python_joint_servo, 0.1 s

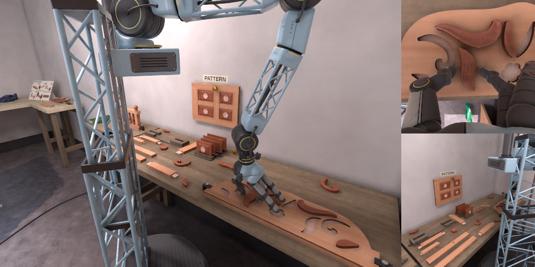R joints 28 81 -1 121 -22 -31 47, 440 -148 32, 20 10 -97, 57 -82 3, 49, tips 0 -38 176, 30 122 159, 0 35 178, -30 125 156. Torso joints 870. Camera 85 -830 584, 20 92 -35, 98 -22 -2
arm.servo_j([0.484, 1.413, -0.012, 2.109, -0.386, -0.546, 0.823])
arm.gripper.move(0.049)
arm.move_thumb(0.000, -0.038, 0.176)
arm.move_index(0.030, 0.122, 0.159)
arm.move_middle(0.000, 0.035, 0.178)
arm.move_ring(-0.030, 0.125, 0.156)
torso.move(0.870)

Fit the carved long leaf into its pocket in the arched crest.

arm.servo_j([0.484, 1.411, -0.012, 2.111, -0.386, -0.546, 0.823])
arm.move_index(0.030, 0.126, 0.156)
arm.move_ring(-0.030, 0.125, 0.157)
